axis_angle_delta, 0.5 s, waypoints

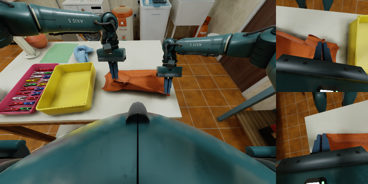R 403 -147 933, -62 0 -79, -1 100 1, 4. L 442 108 1000, -41 -2 -91, 10 99 -7, 4. Base. Head 0 55. Camera 101 0 1355, 57 0 -82, 0 -100 0

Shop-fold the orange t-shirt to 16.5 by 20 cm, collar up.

right position: 1.2 0.0 0.8; rotation: 0.02 0.99 0.15 2.3; gripper: 0.6
left position: 1.0 0.1 -0.4; rotation: -0.40 0.37 -0.84 2.7; gripper: 0.6
base: 0.0 0.0 0.0
head: -0.1 0.0
